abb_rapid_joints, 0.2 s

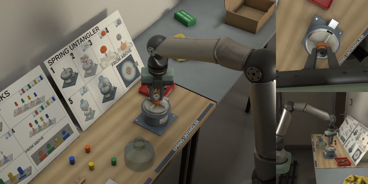R joints 24 15 19 97 -5 69 -129, 515 -73 123, 0 0 -100, -82 -57 0, 23. Torso joints 355. Camera -45 836 1125, 42 -60 -68, -82 -58 0
MoveAbsJ [24.5,15.3,19.1,96.9,-5.3,68.9,-128.9], vmax, fine, tool0;
g_MoveTo 23.3;
Set_torso [354.6];

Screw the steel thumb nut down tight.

MoveAbsJ [21.4,15.0,15.2,97.0,-4.1,68.6,-103.8], vmax, fine, tool0;
g_MoveTo 0.0;
